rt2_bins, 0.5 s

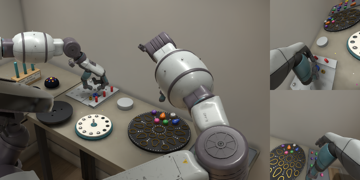R 791 27 279, 0 0 -100, 100 0 0, 119, tips 21 -14 152, 30 130 154, 6 130 155. L 716 526 55, -6 3 -100, -90 44 7, 9, tips 24 -37 133, 26 -79 135, 9 -54 93. Camera 20 -719 962, 51 67 -54, 80 -60 2

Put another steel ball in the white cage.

0 128 128 128 128 128 128 0 128 128 128 128 128 128 128 128 128 153 174 114 128 129 124 236 128 128 128 128 128 128 128 128 128
